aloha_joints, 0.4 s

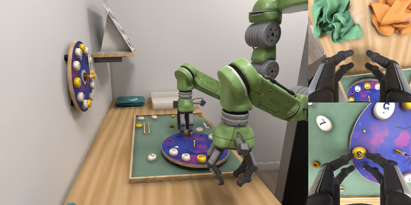R joints -17 -11 55 74 108 161 35, 460 -82 69, 0 0 -100, 1 100 0, 27, tips 18 -21 146, 18 21 146, -18 21 146, -18 -21 146. L joints 22 -27 88 56 112 157 -100, 431 339 123, 0 0 -100, 98 -18 0, 29, tips 19 23 147, 18 -23 146, -18 -23 146, -18 22 146. Torso joints 688. Base. Camera 643 784 463, -5 -96 -29, -100 6 -2
[0.385, -0.473, 1.528, 0.974, 1.953, 2.748, -1.754, 0.23, 0.019, 0.023, 0.147, 0.018, -0.023, 0.146, -0.018, -0.023, 0.146, -0.018, 0.022, 0.146, -0.296, -0.201, 0.958, 1.295, 1.883, 2.818, 0.616, 0.21, 0.018, -0.021, 0.146, 0.018, 0.021, 0.146, -0.018, 0.021, 0.146, -0.018, -0.021, 0.146, 0.688, 0.000, 0.000, 0.000]

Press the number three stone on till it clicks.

[0.385, -0.473, 1.528, 0.974, 1.953, 2.748, -1.753, 0.23, 0.019, 0.022, 0.146, 0.018, -0.023, 0.147, -0.018, -0.023, 0.147, -0.018, 0.022, 0.146, -0.295, -0.206, 0.970, 1.290, 1.878, 2.824, 0.610, 0.05, 0.018, -0.015, 0.146, 0.018, 0.015, 0.146, -0.018, 0.015, 0.146, -0.018, -0.015, 0.146, 0.688, 0.000, 0.000, 0.000]
